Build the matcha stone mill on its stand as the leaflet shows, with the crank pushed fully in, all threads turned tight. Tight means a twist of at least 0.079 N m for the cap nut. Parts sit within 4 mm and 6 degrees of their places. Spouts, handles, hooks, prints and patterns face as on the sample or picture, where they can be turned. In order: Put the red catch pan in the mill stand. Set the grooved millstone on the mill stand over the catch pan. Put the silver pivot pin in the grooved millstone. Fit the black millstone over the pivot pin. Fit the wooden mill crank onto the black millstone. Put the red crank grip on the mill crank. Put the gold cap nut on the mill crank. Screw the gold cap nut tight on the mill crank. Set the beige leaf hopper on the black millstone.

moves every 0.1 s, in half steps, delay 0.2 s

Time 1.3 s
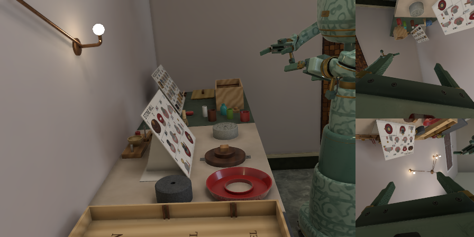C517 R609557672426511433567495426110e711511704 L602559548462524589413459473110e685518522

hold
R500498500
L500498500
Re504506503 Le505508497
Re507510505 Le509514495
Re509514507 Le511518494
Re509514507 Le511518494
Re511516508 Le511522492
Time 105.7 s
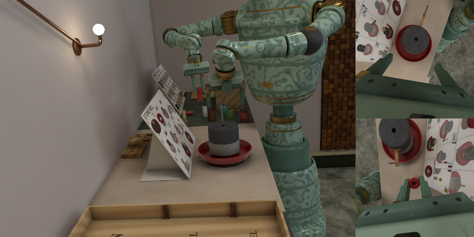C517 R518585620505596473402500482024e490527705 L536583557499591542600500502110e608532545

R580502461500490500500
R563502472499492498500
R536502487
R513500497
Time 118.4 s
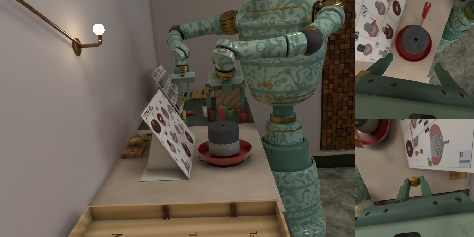C517 R501598645499599483400499501025e496526725 L536583557499591542600500502110e608532545

R565474426500460500500
R572486428500462500500
R579496430499462498500
R585506430499462498500
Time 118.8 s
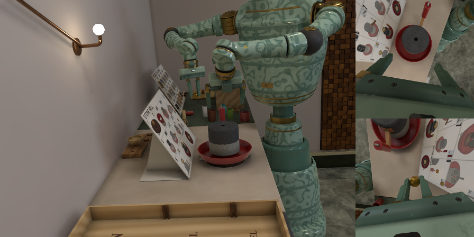C517 R513591630504599484404499472025e490528707 L536583557499591542600500502110e608532545

R585512433500462500500
R580512440500464500500
R563508451499472498500
R544504468499482498500
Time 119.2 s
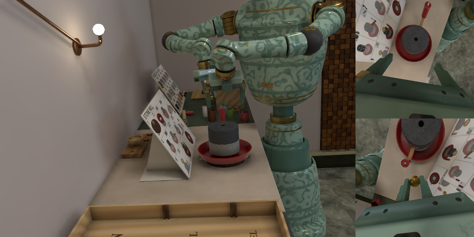C517 R530592615508599486415500447025e489532685 L536583557499591542600500502110e608532545

R523502483
R507500496500496500500
hold
hold
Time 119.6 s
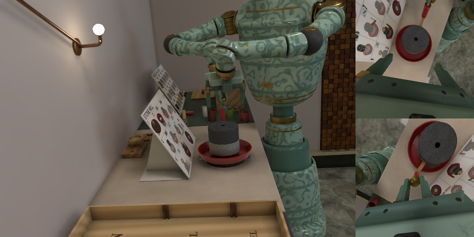C517 R540594607511599487424500435025e491534673 L536583557499591542600500502110e608532545

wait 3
R498502501
R498506504
R497510505
R495514507
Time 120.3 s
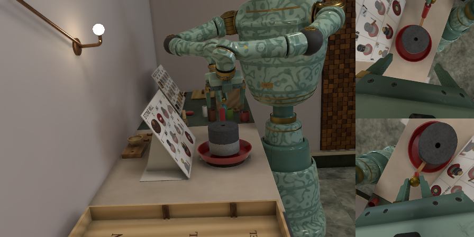C517 R540594607511599487424500435025e491535673 L536583557499591542600500502110e608532545

R495516507
R497518505
R500518503
R501516502
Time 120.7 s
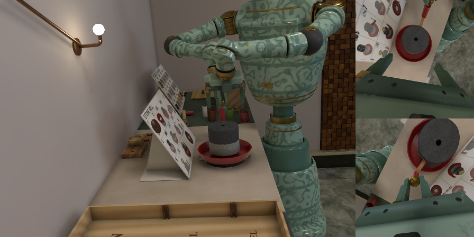C517 R539597608511599488424500435025e491536674 L536583557499591542600500502110e608532545

R501516502
R498516501
hold
hold
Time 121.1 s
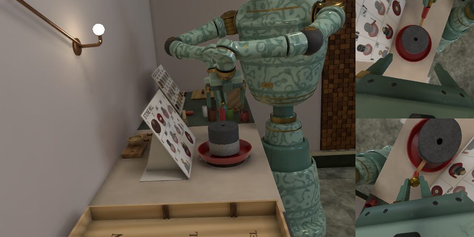C517 R539599609511599487424500434024e492537675 L537583557499591542600500502110e608532545

R500516500500502500504
hold
hold
R498516501501500502500
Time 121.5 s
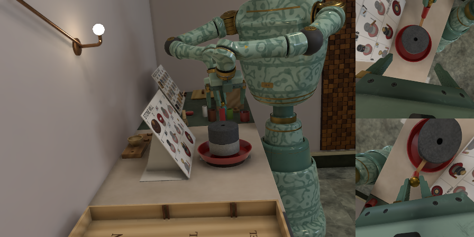C517 R539599609511598487424500435024e492538675 L537583557499591542600500502110e608532545

hold
R500514500
hold
hold
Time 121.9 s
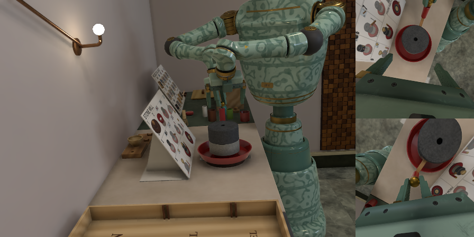C517 R539599609511598487424500435024e492538675 L537583557499591542600500502110e608532545

R498512501
R498508501
R500502500
R502500499
hold
